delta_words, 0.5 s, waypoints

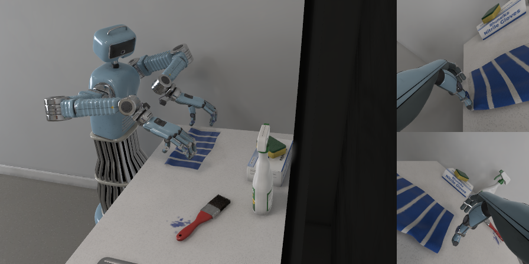R -132 682 1084, 0 100 0, 94 0 -34, 94, tips 16 34 127, 25 144 127, 7 144 127, -11 145 122, -27 148 106. L -47 721 1376, -1 100 0, -100 -1 6, 72, tips 16 -44 128, 24 -133 127, 6 -133 127, -11 -134 122, -27 -137 106. Camera 758, -4 49 87, 100 8 0

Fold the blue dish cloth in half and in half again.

R right 0 close 1t500500500i500500500r500500500l500499500 L right 1 down 26 tipleft 2 close 1t500500500i500500500m500501500r500500500l500500500
